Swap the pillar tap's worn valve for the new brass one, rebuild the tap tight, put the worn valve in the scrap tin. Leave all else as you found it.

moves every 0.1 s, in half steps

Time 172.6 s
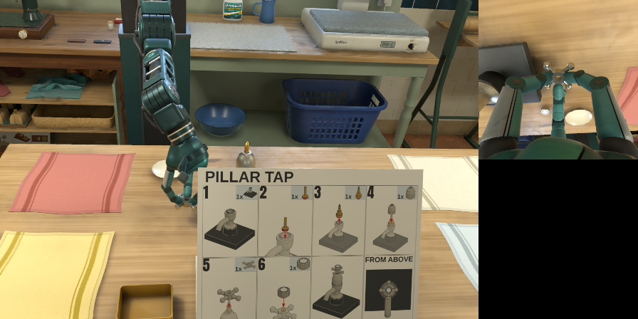C534 R482662455500600500413500549015t500481652i517510651m492505647e455593528

R527394506502478500500
R537396505502470500500
R545402506500464500500
R549414510500460500500
R549422510502460500500
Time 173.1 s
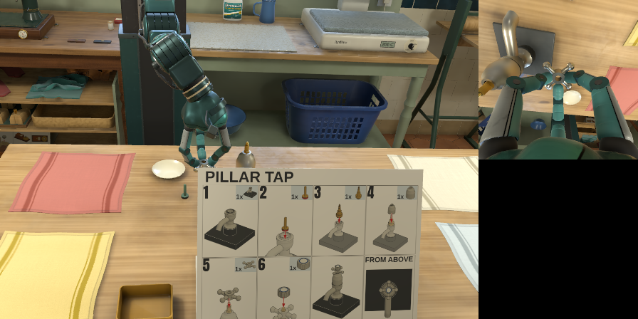C534 R491636457500600499403500524015t500481652i517510651m492505647e458591525

R549428510502460500500
R549432510502460500500
R547434508500460500500
R547438508500460500500
R547450510502462500500
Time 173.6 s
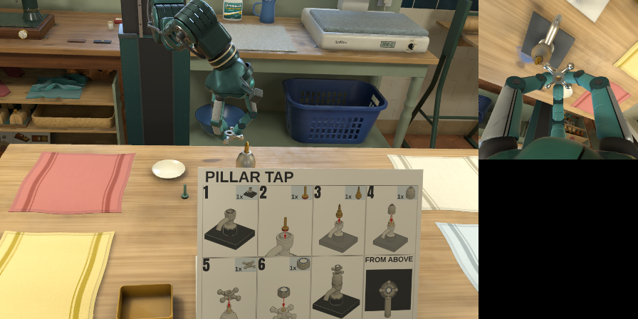C534 R504619459500600499401500489015t500481652i517510651m492505647e466582517

R545466510502464500500
R535494507500472500500
R525518506500480500500
R514530503502488500500
R506528501500494500500
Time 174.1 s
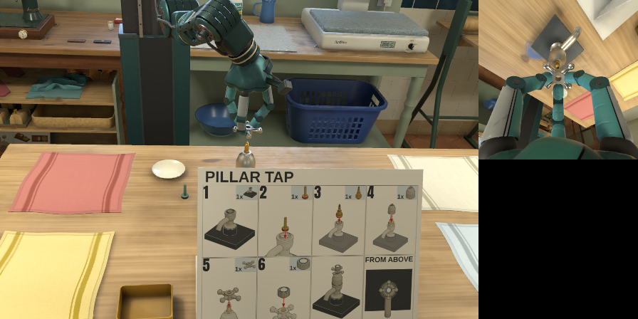C534 R512618461500600500406500466015t500481652i517510651m492505647e471577514

R502520500
R500512500i492494496
Ri492494496
Ri492494496
Ri492494496
Ri492493496
Ri492493496
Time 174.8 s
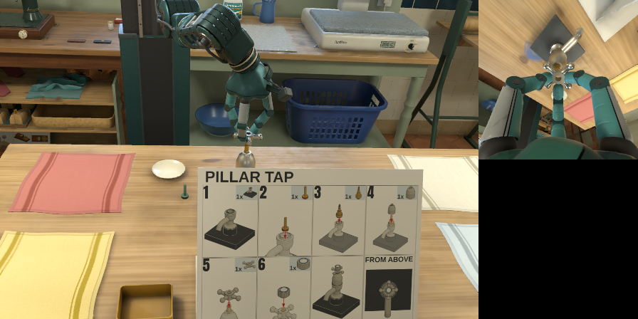C534 R512621461500600500406500466015t500481652i517510651m492505647e471578514

R498502502500496500500i492493496
R498506502500492500500i492493496
R498514502500492500500i492493496
R500518500i492493496
R500524500500498500500i492493496
